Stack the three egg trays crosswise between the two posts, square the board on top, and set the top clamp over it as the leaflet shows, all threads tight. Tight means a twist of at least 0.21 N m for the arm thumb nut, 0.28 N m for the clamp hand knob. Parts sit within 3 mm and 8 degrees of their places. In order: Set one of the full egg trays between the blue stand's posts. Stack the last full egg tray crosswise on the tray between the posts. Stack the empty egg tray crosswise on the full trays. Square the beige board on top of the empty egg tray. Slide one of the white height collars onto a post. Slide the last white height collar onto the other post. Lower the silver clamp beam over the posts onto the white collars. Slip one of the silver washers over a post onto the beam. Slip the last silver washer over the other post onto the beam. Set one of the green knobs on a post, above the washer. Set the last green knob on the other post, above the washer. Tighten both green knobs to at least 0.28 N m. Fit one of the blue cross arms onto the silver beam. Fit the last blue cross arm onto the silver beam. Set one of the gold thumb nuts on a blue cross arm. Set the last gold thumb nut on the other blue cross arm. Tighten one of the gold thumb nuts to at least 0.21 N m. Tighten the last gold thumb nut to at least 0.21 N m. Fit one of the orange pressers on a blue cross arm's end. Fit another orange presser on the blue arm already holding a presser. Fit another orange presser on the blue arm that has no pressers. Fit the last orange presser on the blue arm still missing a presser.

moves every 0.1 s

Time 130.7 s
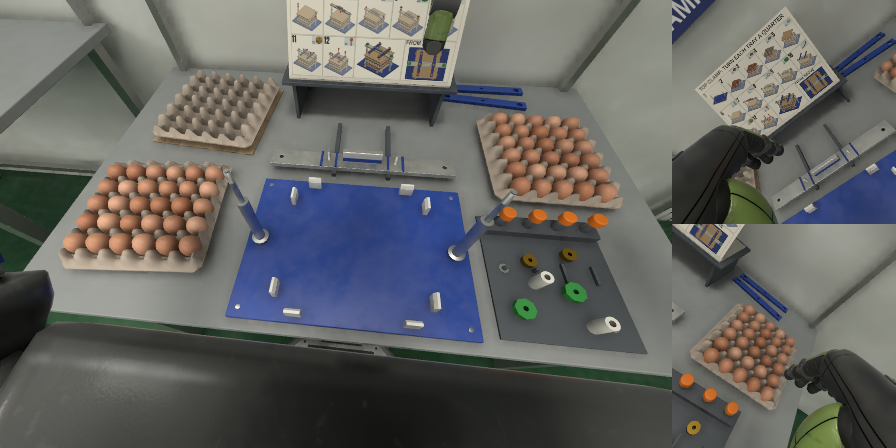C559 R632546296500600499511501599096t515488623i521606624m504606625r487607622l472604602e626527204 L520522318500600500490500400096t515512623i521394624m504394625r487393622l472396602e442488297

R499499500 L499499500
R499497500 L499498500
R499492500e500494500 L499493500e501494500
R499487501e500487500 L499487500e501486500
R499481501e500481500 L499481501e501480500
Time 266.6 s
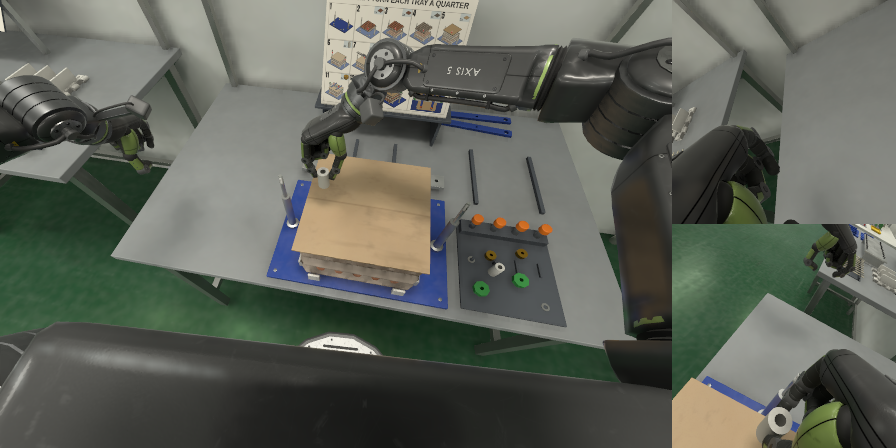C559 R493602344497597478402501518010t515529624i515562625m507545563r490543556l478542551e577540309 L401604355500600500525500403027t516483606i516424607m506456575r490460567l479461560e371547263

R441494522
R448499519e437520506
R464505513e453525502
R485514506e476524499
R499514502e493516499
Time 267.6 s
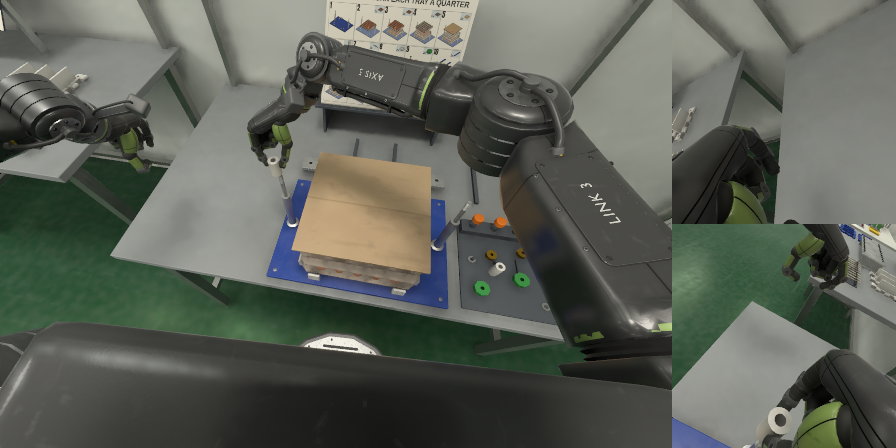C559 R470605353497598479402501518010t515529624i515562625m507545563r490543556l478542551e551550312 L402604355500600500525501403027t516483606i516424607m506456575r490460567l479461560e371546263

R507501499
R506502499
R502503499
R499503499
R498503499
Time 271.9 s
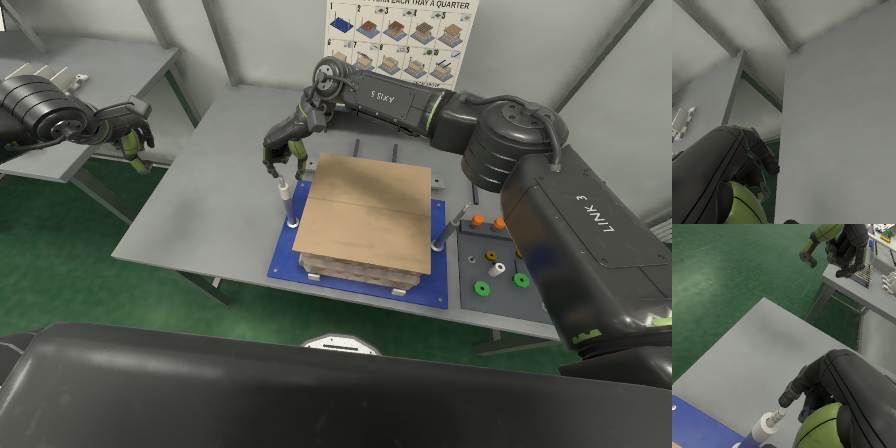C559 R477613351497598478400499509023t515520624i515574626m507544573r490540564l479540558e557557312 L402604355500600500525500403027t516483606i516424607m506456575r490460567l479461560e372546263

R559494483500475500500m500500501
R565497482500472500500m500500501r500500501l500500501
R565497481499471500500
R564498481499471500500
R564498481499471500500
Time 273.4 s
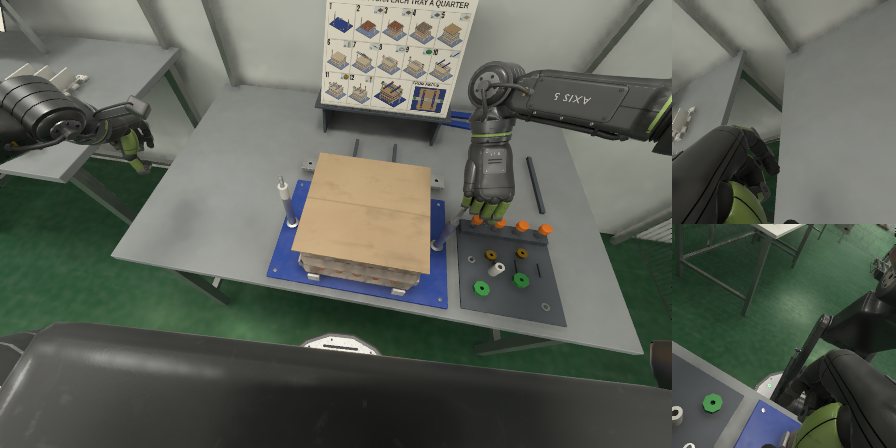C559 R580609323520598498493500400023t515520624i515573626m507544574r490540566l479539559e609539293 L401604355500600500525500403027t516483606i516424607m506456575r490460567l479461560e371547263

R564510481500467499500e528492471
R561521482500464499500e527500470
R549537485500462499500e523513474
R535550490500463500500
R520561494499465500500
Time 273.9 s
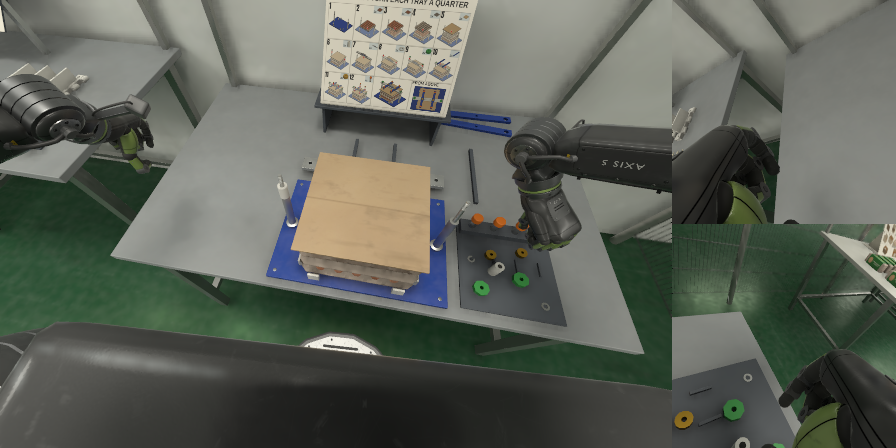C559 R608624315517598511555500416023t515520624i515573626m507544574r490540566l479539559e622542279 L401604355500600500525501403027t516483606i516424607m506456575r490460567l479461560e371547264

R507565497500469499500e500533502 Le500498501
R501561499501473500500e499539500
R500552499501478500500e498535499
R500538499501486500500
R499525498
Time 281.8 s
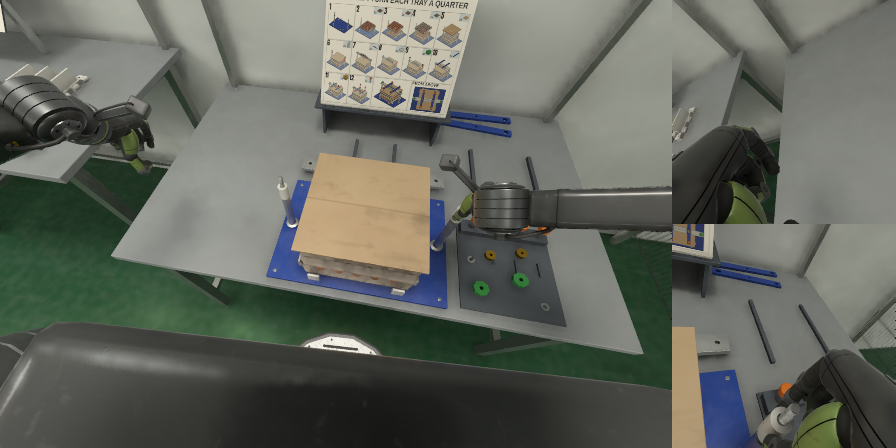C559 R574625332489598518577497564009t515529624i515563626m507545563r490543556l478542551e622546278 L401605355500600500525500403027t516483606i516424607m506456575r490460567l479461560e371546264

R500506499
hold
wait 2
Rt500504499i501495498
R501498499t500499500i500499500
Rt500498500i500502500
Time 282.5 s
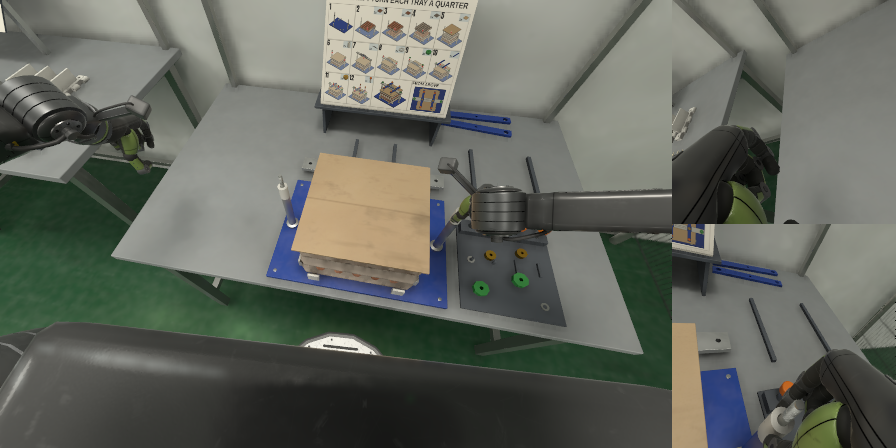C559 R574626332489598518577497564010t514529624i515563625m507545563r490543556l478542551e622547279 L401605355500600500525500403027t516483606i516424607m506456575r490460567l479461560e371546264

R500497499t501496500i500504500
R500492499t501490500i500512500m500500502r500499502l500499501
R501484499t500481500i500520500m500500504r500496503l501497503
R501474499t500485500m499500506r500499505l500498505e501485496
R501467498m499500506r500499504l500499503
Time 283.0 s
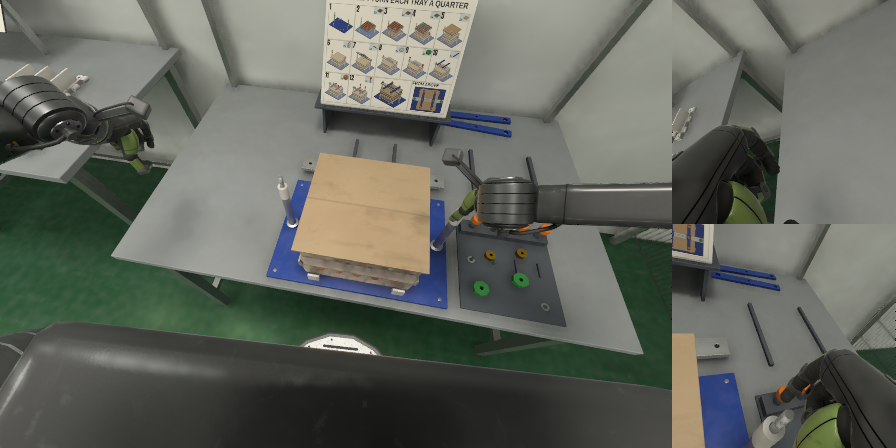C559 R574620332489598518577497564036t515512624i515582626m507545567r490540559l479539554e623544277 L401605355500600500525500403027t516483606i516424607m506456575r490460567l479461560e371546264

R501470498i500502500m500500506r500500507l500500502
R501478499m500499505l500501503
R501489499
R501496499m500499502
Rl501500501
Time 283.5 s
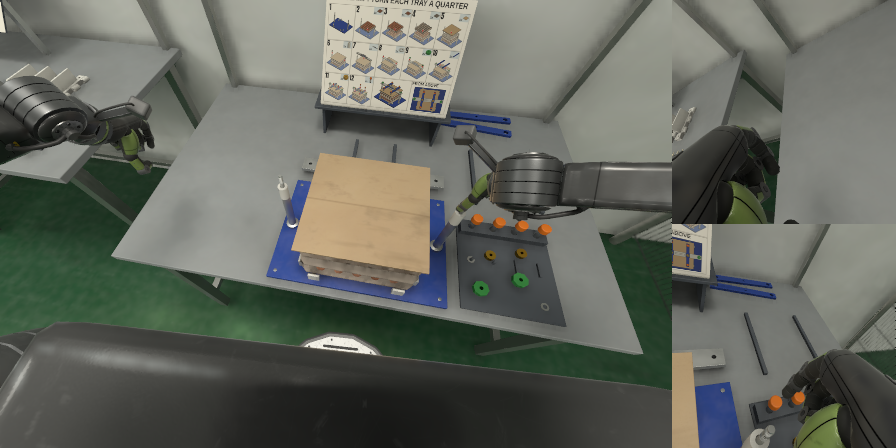C559 R574610332489598518577497564039t515509624i515584626m506544574r490540566l478540558e624539275 L401605355500600500525500403027t516483606i516424607m506456575r490460567l479461560e371546264

Rl501499502
Rl500500501 Li500500501
Rl500499501 Lt501502504i499497506
Lt503509512i498488514
Lt500519517i499478516
Lt497525512i500476509
Lt498519505
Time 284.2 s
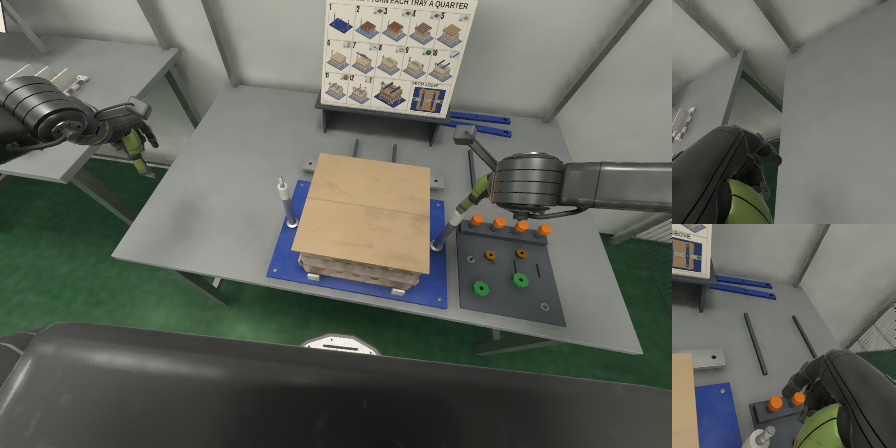C559 R574610332489598518577497564039t515509624i515584626m506543574r490540566l479539560e624539275 L401605355500600500525500403057t517501623i514401625m506456575r490460567l479461560e371546264

Lt499511500i501494499
Lt500505499
Li500499500
hold
B507499494
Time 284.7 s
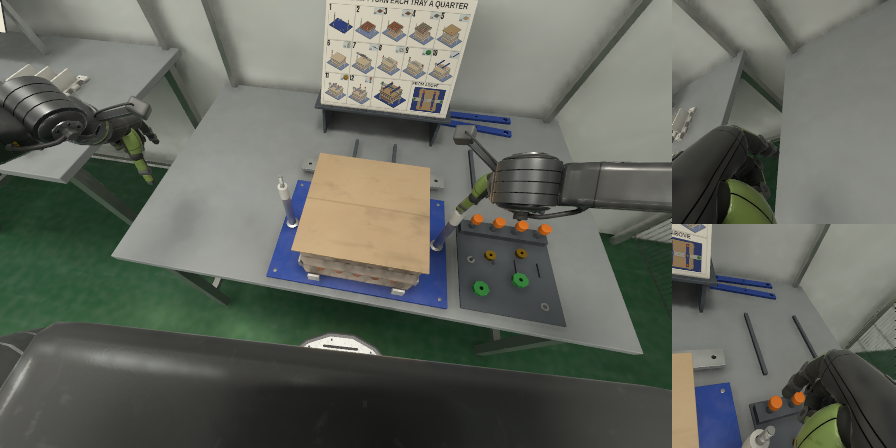C559 R574610332489598518577497564039t515509624i515584626m506543574r490540566l479539560e624539275 L401605355500600500525500403072t515512623i515394623m506456575r490460567l479461560e371546264

B520498485
B531497477
R502502506499500500500 B534496474
R502502505 B528496479
B515498489
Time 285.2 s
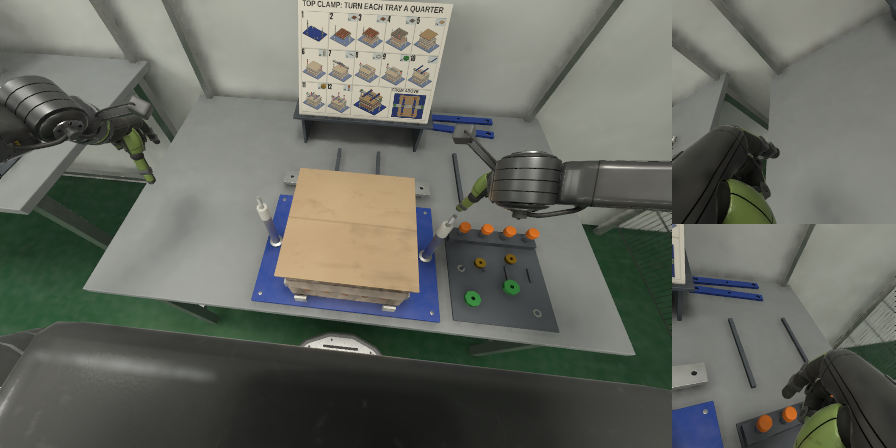C559 R574611332489598517577498564039t515509624i515584626m506543574r490540566l479539560e624539273 L401605355499600500525500403072t515513623i515394624m506456575r490460567l479461560e371546262

hold
hold
hold
hold
hold
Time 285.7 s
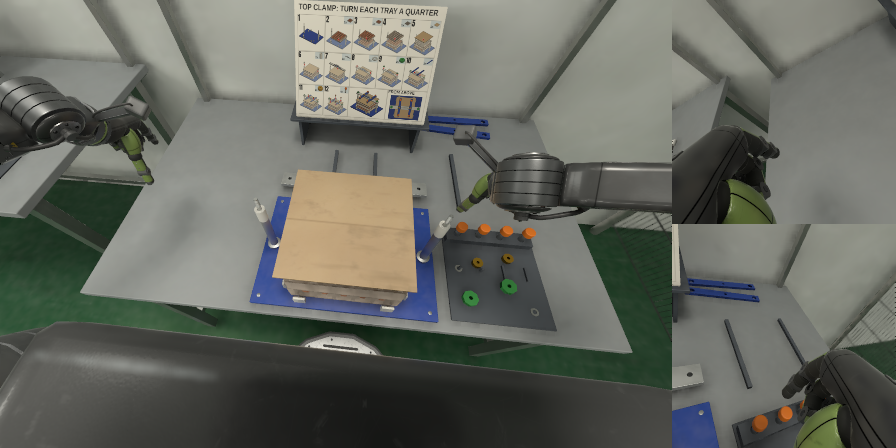C559 R574610333489598518577497564039t515509624i515584626m506543574r490540566l479539560e624539277 L401604356500600501525501403072t515513623i515394624m506456575r490460567l479461560e371547266

hold
hold
hold
hold
R500491498500498500500t500496500i500504499 L501491498500501500500t500493501i500503501
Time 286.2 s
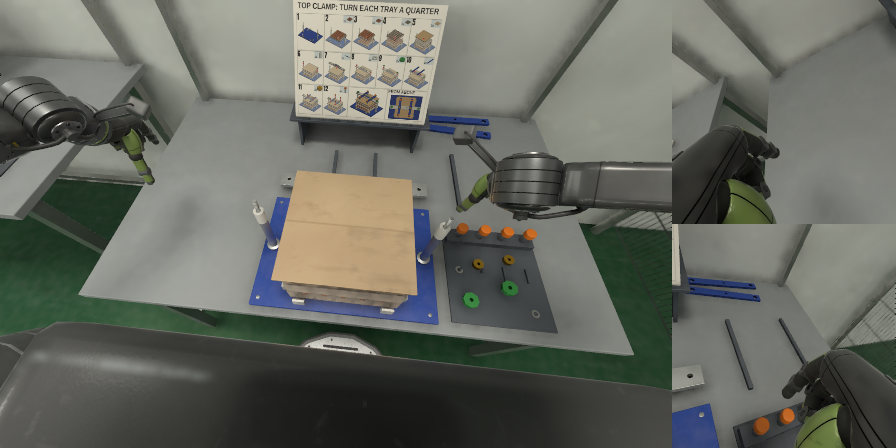C559 R574610332489598518577497564039t515509624i515584626m506543574r490540566l479539560e624539275 L401605355500600500525501403072t515513623i515394624m506456575r490460567l479461560e371547264

R501487502500496500500t500495501i500505500 L503486501500502499500t500483502i500511502
R500496512499492500500t500495500 L515496509500504498500i500511501
R499511522499487500500t500498500 L528512517500505497500t500493500i500512500
R498524530499485500500 L538526522500506497500t500497500i500504500
R498532533499485500500 L542535524500507497500t500496500i500504501r500500499l500500499
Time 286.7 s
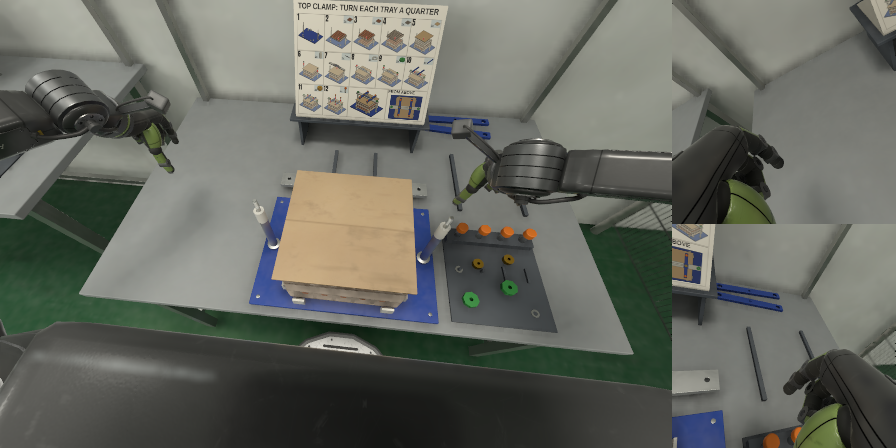C559 R573612341486598514565498576047t515504624i515589626m506543574r490540566l479539560e624540276 L412608362503600500517500402049t516497624i515409625m506456575r490460567l479461560e374544274

R497535534500485500500 L543539525501507496500t500498500i500502500
R497536533500485500500 L543539525501506496500
R496537532500485500500e485514521 L543539524501506496500e530508545
R496537532500486500500e482514523 L543539524501507496500
R497537533500485500500 L543540524501507497500
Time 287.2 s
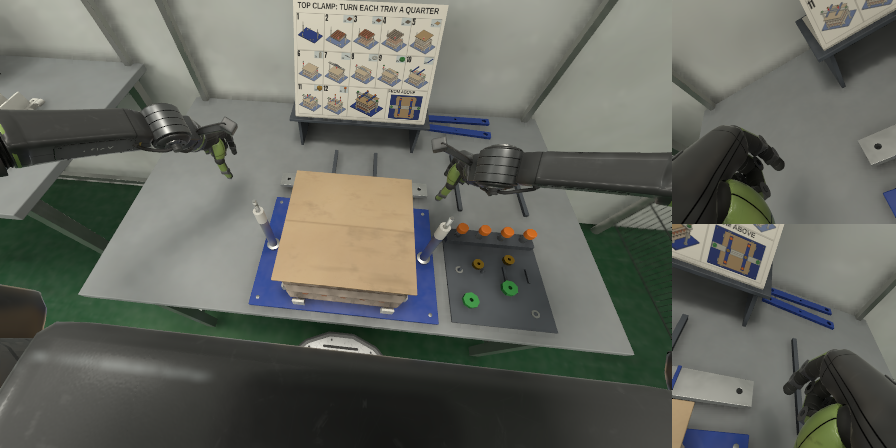C559 R571632359483598508541499591047t515504624i515589626m506543574r490540566l479539560e616547285 L435629376510600499505499400046t516495624i515411625m506456575r490460566l478461559e388547297

R497537533500485500500 L543540525501506497500
R496537533500486500500e475527522 L543539525501506496500
R496537532500486500500e472528521 L542539524501506496500
R497534528500487500500e471528519 L537535522501505497500
R497528523500490500500e473527514 L529529517501504498500
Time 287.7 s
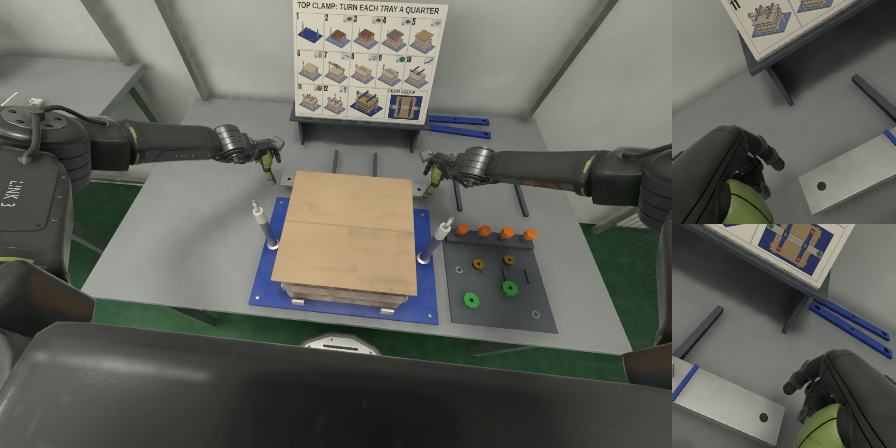C559 R569653376482598502516501599047t515504624i515589626m506543574r490540566l479539560e603560296 L457651389516599498493499400046t516495624i515411625m506456575r490460566l478461559e411561313

R498522514501494500500e480525508 L517522510502503499500
R499516505e487519504 L506517503
R499509499 L501509500
L500502499
hold
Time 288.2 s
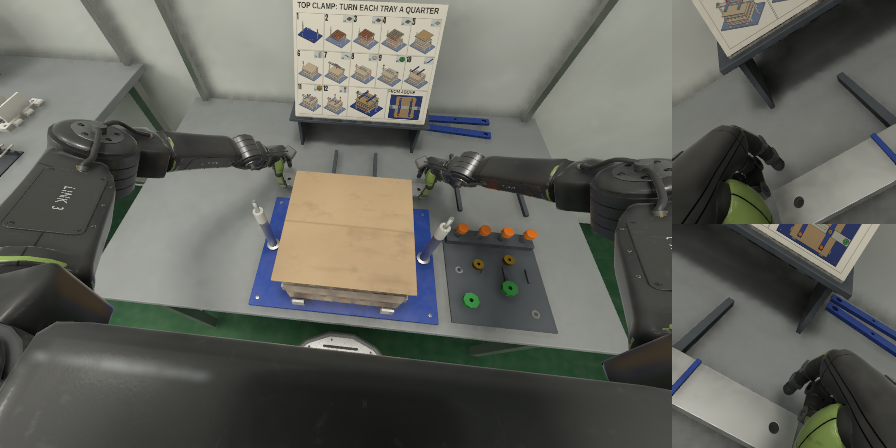C559 R569660380482598502510500599047t515504624i515589626m506543574r490540566l479539560e597567298 L462659392517599499490500400046t516495624i515411625m506456575r490460566l478461559e419567316

hold
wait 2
L500498498
R499498498 L501498497
hold
hold
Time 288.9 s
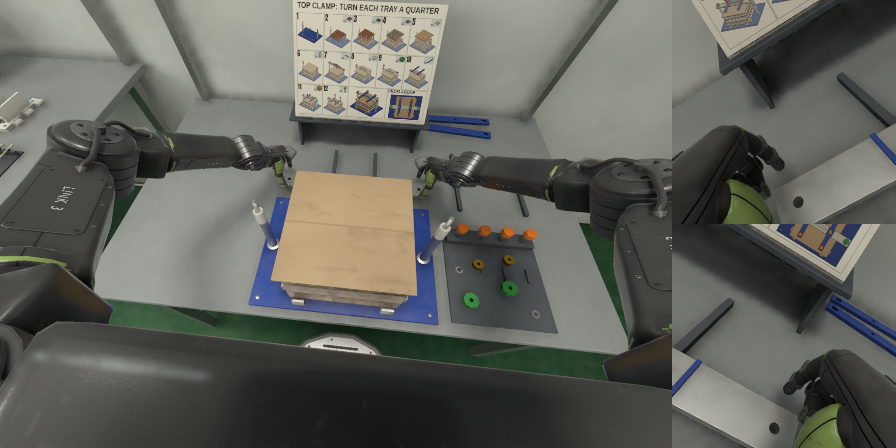C559 R569660380482598502510500599047t515504624i515589626m506543574r490540566l479539560e597567298 L462659392516599499490501400046t516495624i515411625m506456575r490460566l478461559e418567316

hold
R501505499 L501505499
R502511500499499500500e492512500 L501512500
R502515499e491517500 L501516500
R500514498 L501514499
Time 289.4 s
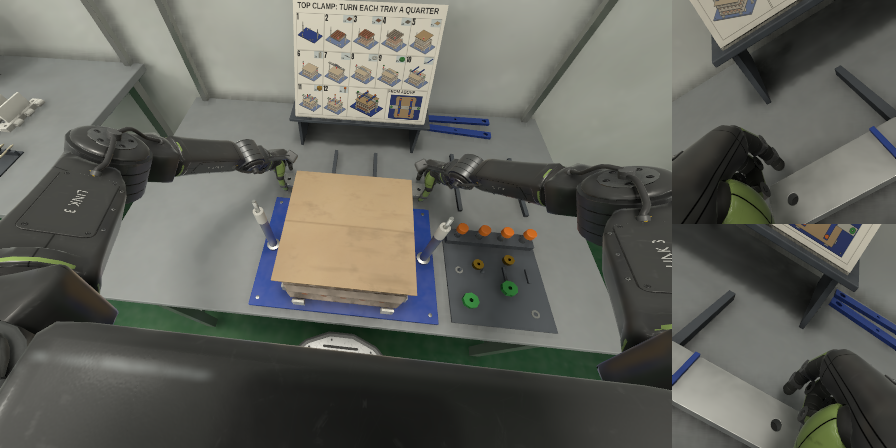C559 R570665381482598500510501600047t515504624i515589626m506543574r490540566l479539560e595571298 L462664393516599499490500400046t516495624i515411625m506456575r490460566l478461559e422570316

R499508498 L500507498
L500501498
hold
hold
hold
Rt500505500i500496500 Lt500495500i500506500
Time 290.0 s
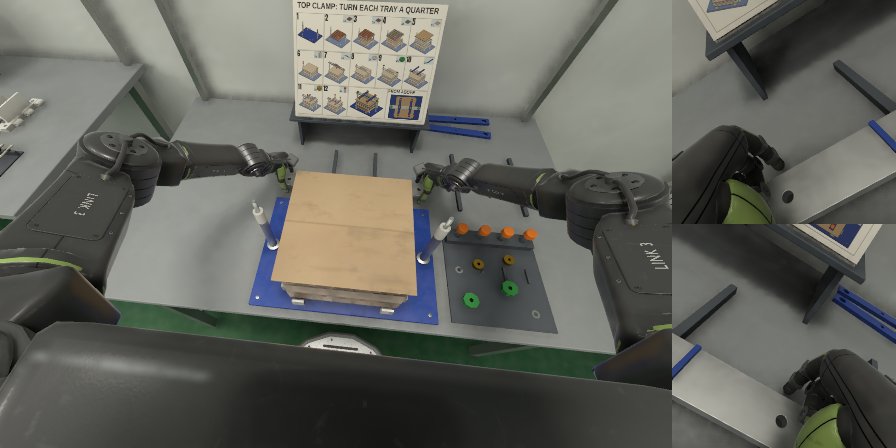C559 R569667381482598501510501600047t515504624i515589626m506543574r490540566l479539560e594573298 L462666393516599499490501400046t516495624i515411625m506456575r490460566l478461559e423572316

hold
Rt500505500 Li500506500
Rt500504500i500496500 Lt500496500i500505500
Rt500504500i500496500 Lt500496500i500505500
Rt500504500i500496500 Li500505500
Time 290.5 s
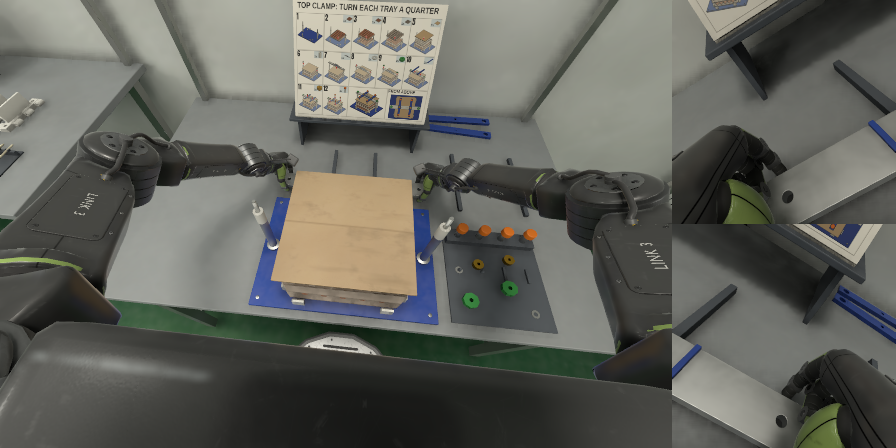C559 R569667381482598501510501600036t515512624i515582626m506543574r490540566l479539560e594573298 L462666393516599499490500400035t516488624i515420625m506456575r490460566l478461559e423572316

Rt500504500i500496500 Lt500497500i500505500
Rt500503500i500495500 Lt500496500i500499500
Rt500503500i500495500 Li500499500
Rt500504500i500500499 Lt500496500
Ri500502500 Lt500496500
Rt500506499i500491499 Lt499500500i500501500
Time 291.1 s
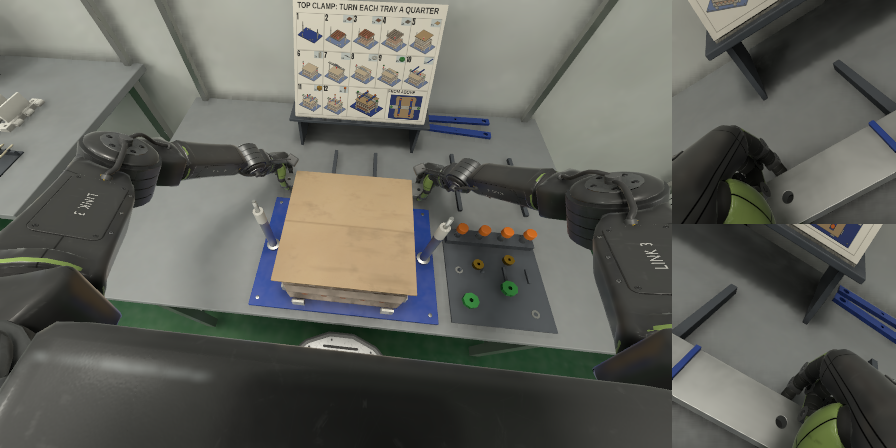C559 R569667381482598501510501600030t515516624i515580625m506543574r490540566l479539560e594573298 L462666393516599499490500400030t515484625i515420625m506456575r490460566l478461559e423572316

Rt502523495i503474495m500500497r500500498l500501498 Lt501484497i502517497m500500498r500500499l500500499
Rt503538487i505459486r500500497l501500497 Lt503468491i504533491m500500497r500500497l501500497
Rt504543484i506457483m500500497l501501497 Lt504456483i505543484m500500497
Rt504544483i505456482m500500497r500500497l501501497 Lt504457484m500500497r500500497
Rm500500497r500500497 L501497498t504456483i504543484m500500497r500500497l501499498
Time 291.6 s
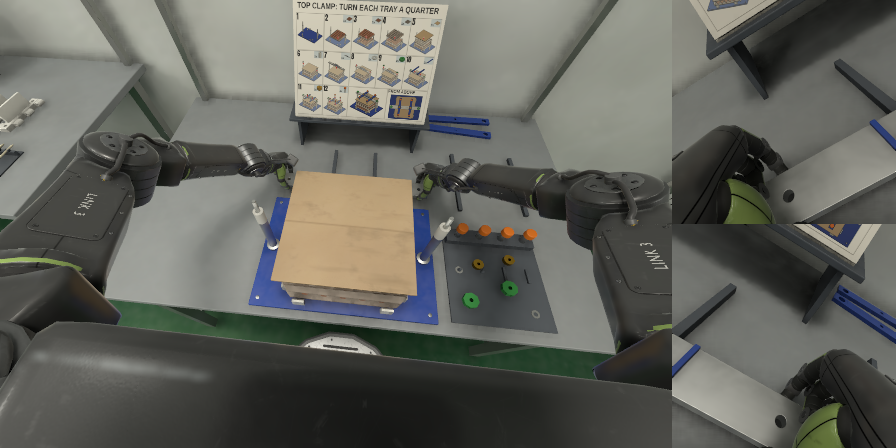C559 R570667381482598501510501600026t515519624i515577625m506544570r491540562l479540556e594573298 L462666393516599499491500400026t516481624i518423625m506456571r490460562l479461556e423572316

R499492498m500500497l500500498 L501492498i504543483m500500497l501499498
R500485498m500500497r499500497l500500498 L501484498m500500497r500500497l500500498
R500473499 L501473498m500500497r500500497l500500498
R500463498m500500497r500501497l500501498 L500463497
R500452497 L499452497t506457483m500500497r500499498l500499498
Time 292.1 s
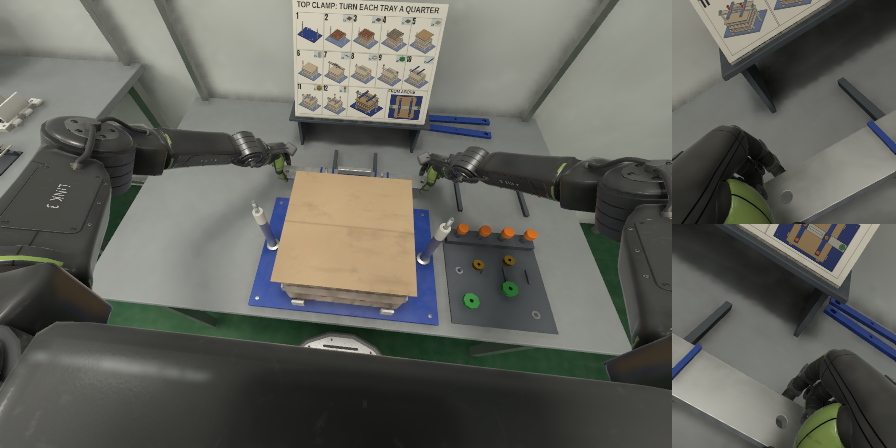C559 R569656380482598501510501600026t515519624i515577625m506544566r490541558l479541553e599567297 L462654392516599499490501400026t514481624i514423625m506456566r491460558l479460553e418566315

R500446497m500500497r500501498l500501498 L499446497
R501443497 L499444496
R500443495500500499500 L499443494500500500500m500499498r499499499l500499499
R499444488m500501499r500501499 L498443487
R499448478 L497448478
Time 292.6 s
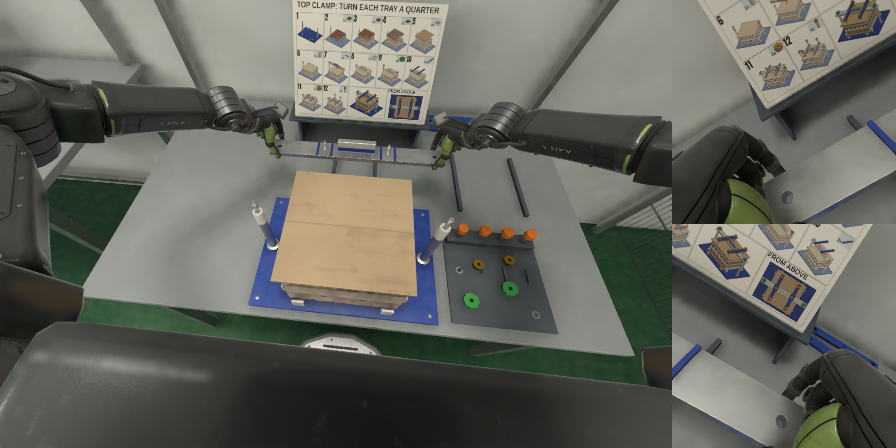C559 R569627377483599501510500600026t515519624i515577625m506544563r490542556l478541551e609549292 L462626388517599499490501401026t515481624i514423625m506455563r490459557l478459551e407548312

R498454467 L496455467r500499499
R497462458 L495462458
R496472451e523485471 L494472451
R496480448e521490471 L494480448
R496485447e519496471 L493486447
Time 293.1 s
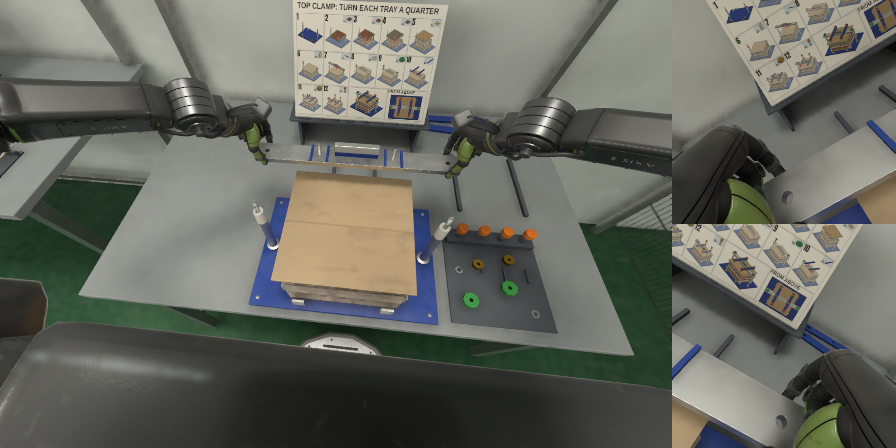C559 R566611354483599501510500600027t515519624i515577625m506545563r490542556l478541551e622540277 L460610365517599500490502401026t515481624i514423625m506455563r490458556l478458551e391540299

R496487449e517497471 L493488449
R497490455e513499475 L494491455
R498492463e510500479 L495492463
R499494474 L496494474
R500496483 L497496482
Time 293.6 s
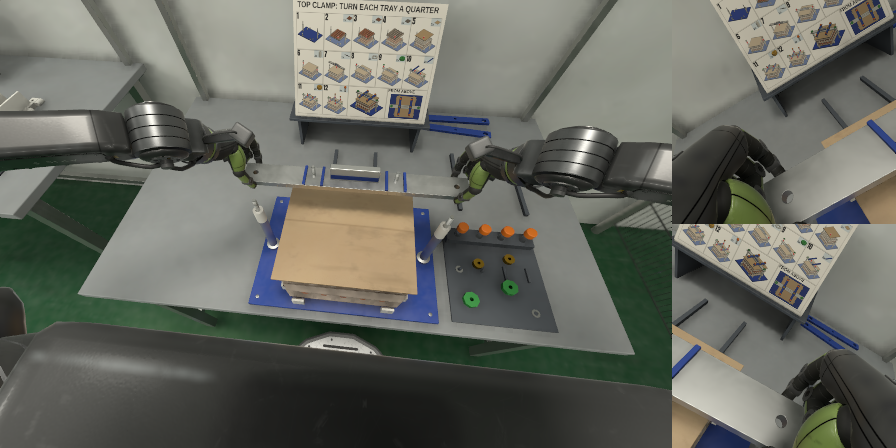C559 R564606335483598501509500600027t515519624i515577625m506545563r490542556l478541551e629539265 L458606346517599499490501401026t515481624i514423625m506455563r490458556l478458551e381540288

R501497491 L497497491
L498498497
hold
hold
R501500494 L498500495
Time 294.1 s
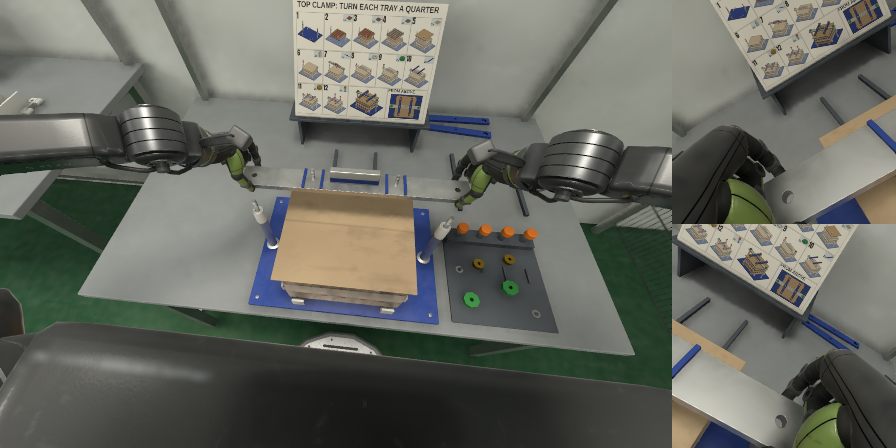C559 R564606333482598501509501600027t515519624i515577625m506545563r490542556l478541551e630539263 L458606344517599499490501401026t515481624i514423625m506455563r490458556l478458551e380540286

R500503488500501500500 L497503489
R499506482 L496505483
R498507479499501500500 L495507480499500501500
R498508480 L495508482
R499508485 L496508487t504457483r500499499
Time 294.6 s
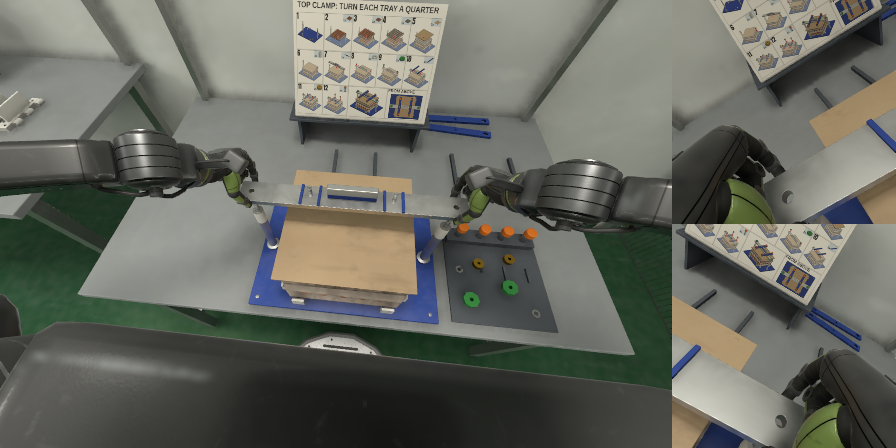C559 R563610324482598500510501599027t515519624i515577625m506545563r490542556l478541551e631542259 L457609336516599498489500401026t515481624i514423625m506455563r490458556l478458551e378543282

R501509492 L497509493
R502508497 L498508497e501499502
R502507499 L498507499
R502506499 L498506500
R501504499
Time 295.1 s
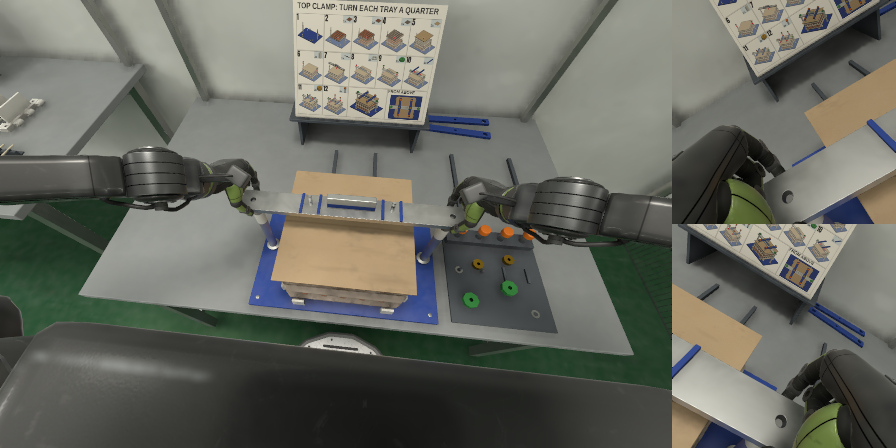C559 R562615322482598500510502599027t515519624i515577625m506545563r490542556l478541551e631544259 L456615334517599498489500401026t515481624i514423625m506455563r490457556l478458551e378544282

hold
R502499499
hold
L499500499
R502503500 L499504499
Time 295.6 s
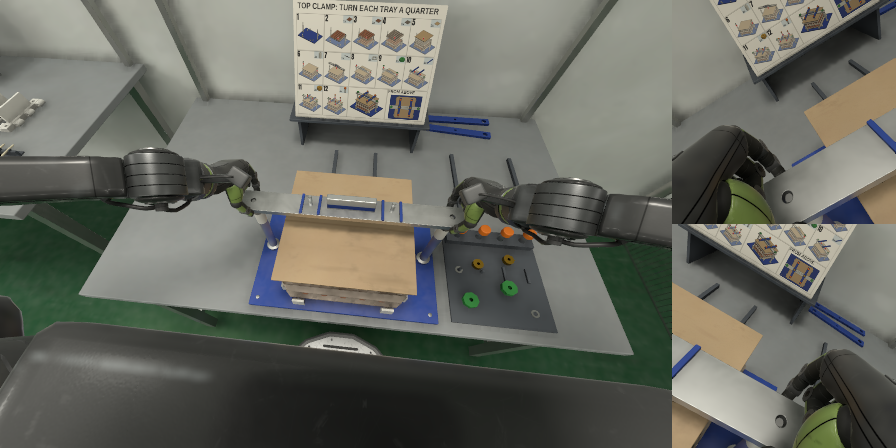C559 R563615323482598500510502599027t515519624i515577625m506545563r490542556l478541551e631544259 L457615334516599498489500401026t515481624i514423625m506455563r490457556l478458551e378544282

R502507500 L498507499
R501509499 L498509500
R501509499 L498509500
R501508499 L498508499
R501507499 L498507499
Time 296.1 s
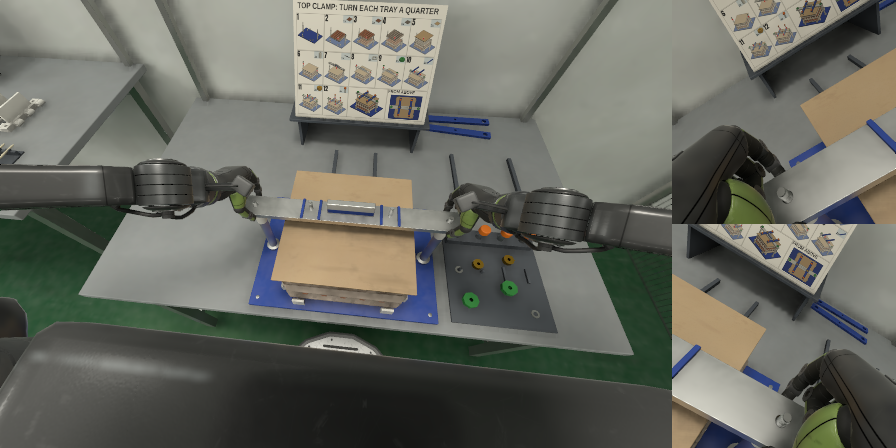C559 R562620323482598500510502599027t515519624i515577625m506545563r490542556l478541551e631546261 L456620334516599498489500401026t515481624i514423625m506455563r490457556l478458551e378546283

R502506499 L498506499t503457483i507544483
R502505499 L499504499
R502503499 L499502499
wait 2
L499499499
R500500499t503533490i504465489r500501500 L499500499t501467489i503535489
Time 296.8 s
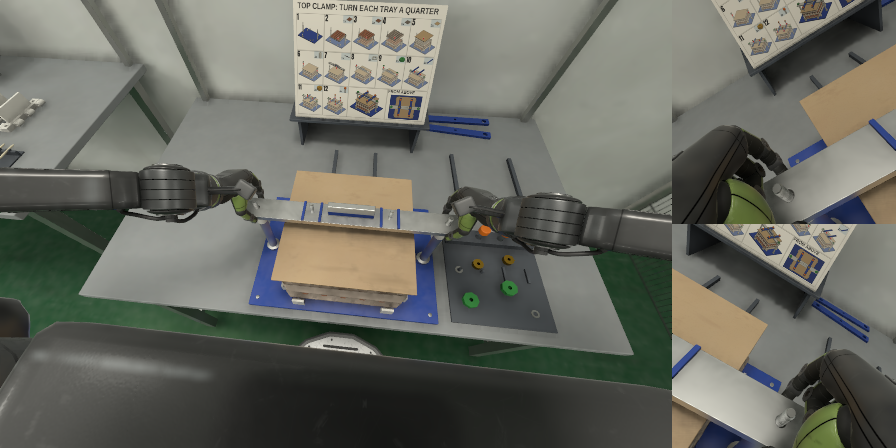C559 R563622323482598500510502599027t515519624i515577625m506545563r490542556l478541551e631547261 L456622335516599498490500401026t516480624i517422625m506455563r490457556l478458551e379547284

Rt501512498i501487498 Lt500488498i500512498
R501498500t500499500i501501500r500499500 L499499499t500501500i500499500
Rt501498500i502504500r500499500 L499498499t500503500i500497500
R501497499t501496499i501505500 L499497499t500504499i501495500
R500493498t500484499i500516500m500499505r500500503l500499501 L500491499t499517499i499485500m500501505r500502504l500501502
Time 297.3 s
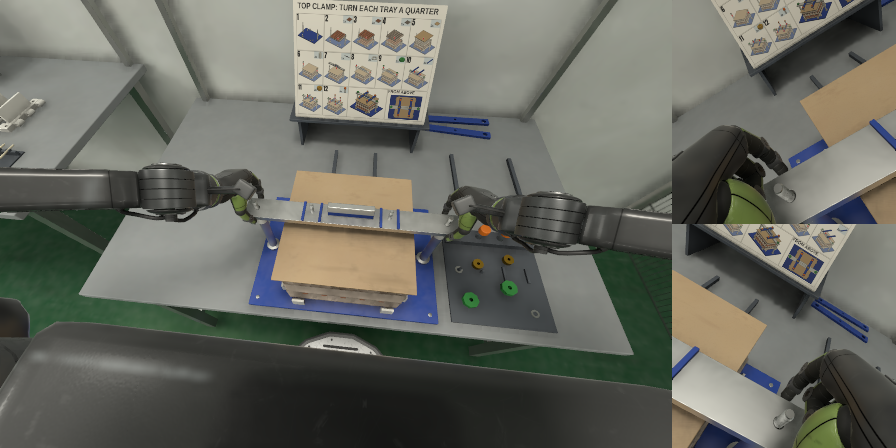C559 R563622323482598500510502599032t515515624i515580625m506545563r490542556l478541551e631547261 L456621335516599498490500401032t516484624i517419625m506455563r490457556l478458551e379547284

R500486499i500512500m500498507r500499504l500498505 L500483499t499515500m500502507r500501503l500502505
R500476499t500491500i500505500m500498508r500499508l500499504 L498473499t499510500i498494500m500502508r500502507l500501504
R500470499t500500501m500500506l500499503e501486494 L494466501500499500500t500501500i499503500m500500506r500501504
R500473499m500501504l500500502 L476472509500495502500m500499504l501501503
R500480499m500501503r499500502 L455483516500492504500r500500502
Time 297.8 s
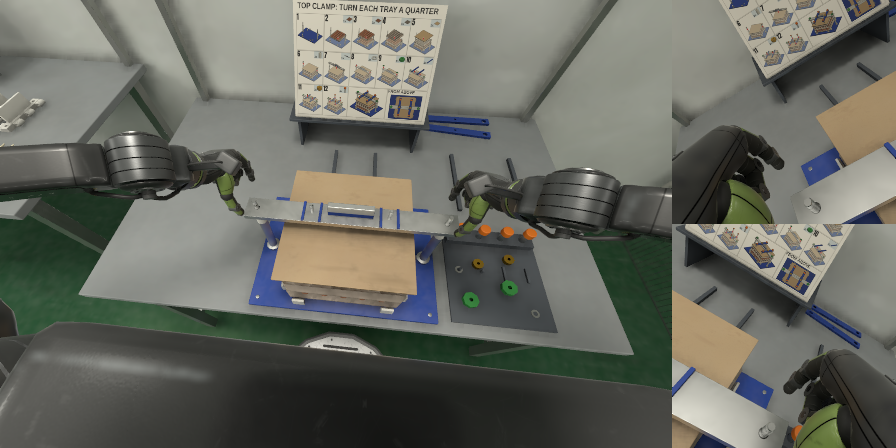C559 R563610323482598500511502599048t515503624i515590626m506543572r491541564l478539556e632542259 L451608337515599499493500400048t515497624i515410625m506457573r490460562l478460556e375544278

R500489499t500501500l501500502 L443491522500490505500t500499500r500500502l501501503
Rr500500501 L439495523499489506500m500500501r500500502
Rl500500502 L438497524499488506500r500500502l500500502
Rl500500502 L440497523500488506500r500500502
R500499499 L446497520500489506500
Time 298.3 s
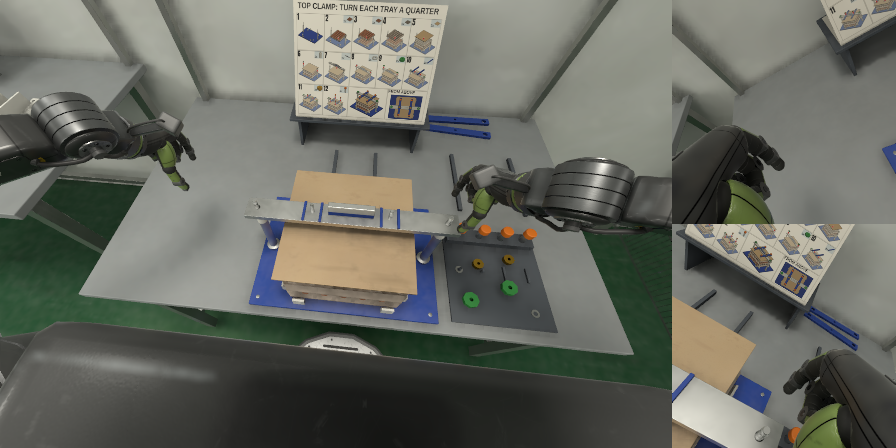C559 R563607323482598500510502599047t515504625i515589626m506543574r490541566l478539559e632541258 L419606349506600500514499401047t515496624i515411625m506456574r490460565l479461560e371546266

L454496517500491505500
L466497512500494504500
L478498507501496503500
L490498503
L498498501
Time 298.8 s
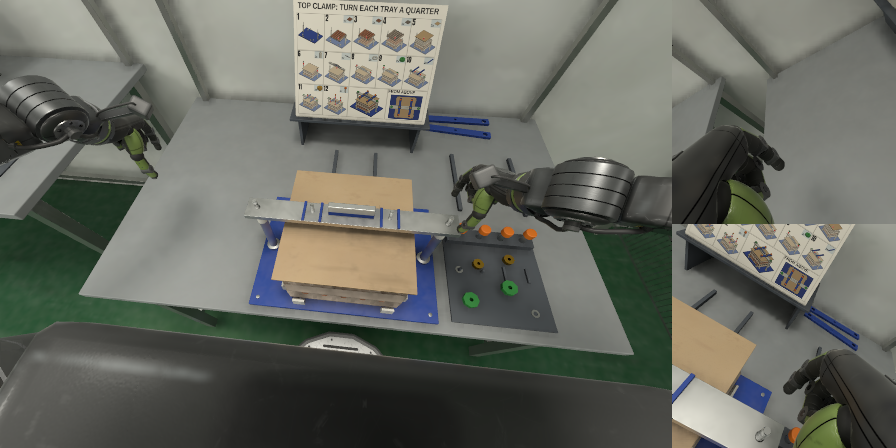C559 R563607323482598500510502599047t515504625i515589626m506543574r490541566l478539559e632541258 L402605355500600500524500403047t515496624i515411625m506456574r490460566l479461560e371547265

hold
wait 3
L501499499
R501500499
L501499499
hold
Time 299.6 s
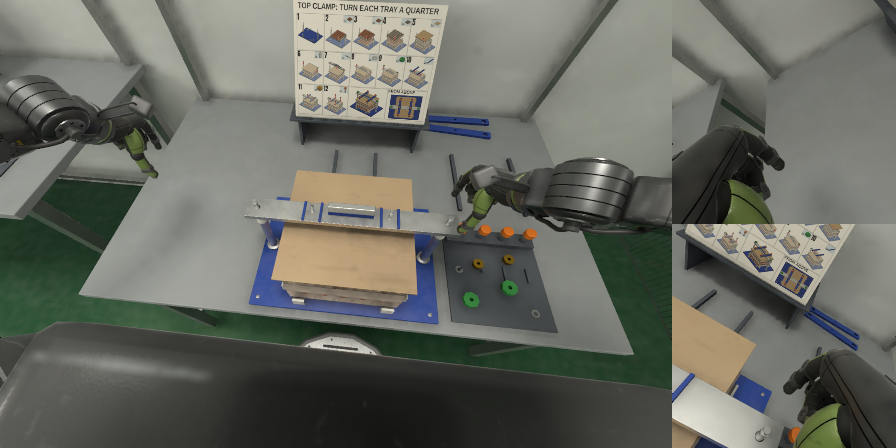C559 R563607323482598500510502599047t515504625i515589626m506543574r490541566l478539559e632541258 L402605356500600500524500403047t515496624i515411625m506456574r490460566l479461560e371547265

R501499499
hold
B496500504
B484501514
B472502525
B467502529
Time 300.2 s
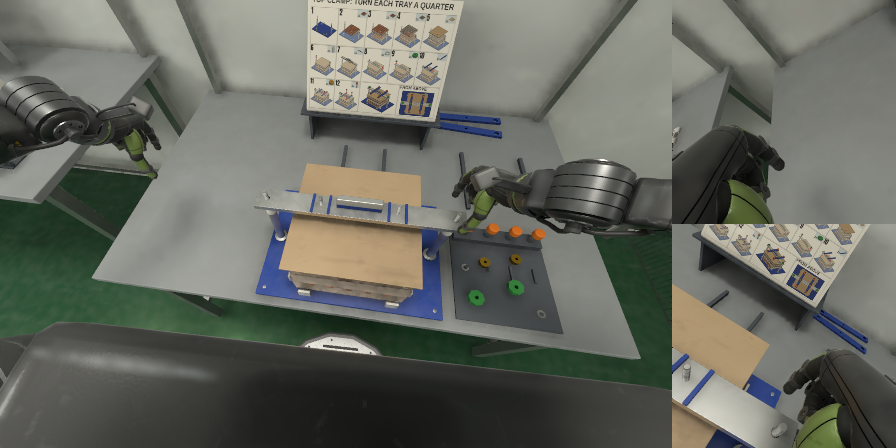C559 R563608322482598500510502599047t515504625i515589626m506543574r490541566l478539559e632541255 L402605354500600500524500403047t515496624i515411625m506456574r490460566l479461560e371547266

B473502523
B487501511
R503503508
hold
hold
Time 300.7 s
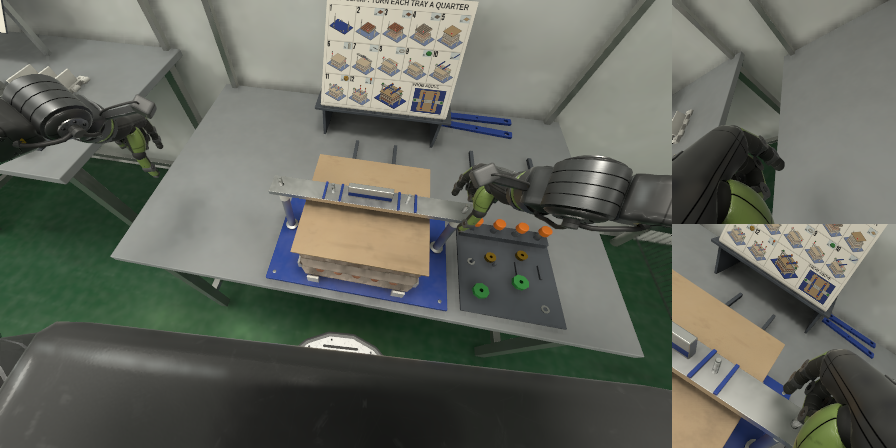C559 R563608324482598499510502599047t515504625i515589626m506543574r490541566l478539559e632541257 L402605356500600500524500403047t515496624i515411625m506456574r490460566l479461560e371546265

hold
hold
hold
hold
hold
